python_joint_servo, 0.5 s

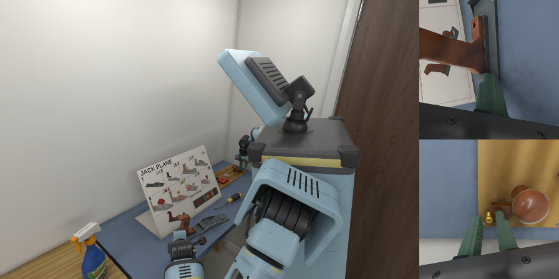R joints 67 88 -90 82 -96 57 -90, 301 -672 34, -1 -14 -99, 100 -2 0, 20. L joints 26 40 -55 113 -143 34 -91, 380 59 21, 44 -68 -58, -32 49 -81, 0. Torso joints 508. Base. Camera 20 701 760, 34 -87 -36, -92 -38 6
right.servo_j([1.163, 1.529, -1.576, 1.433, -1.679, 0.988, -1.568])
right.gripper.move(0.020)
left.servo_j([0.447, 0.694, -0.958, 1.977, -2.502, 0.596, -1.595])
left.gripper.move(0.000)
torso.move(0.508)
base.move(0.000, 0.000, 0.000)

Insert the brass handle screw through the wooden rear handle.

right.servo_j([1.164, 1.522, -1.574, 1.427, -1.682, 0.999, -1.568])
right.gripper.move(0.003)
left.servo_j([0.447, 0.693, -0.960, 1.972, -2.501, 0.591, -1.598])
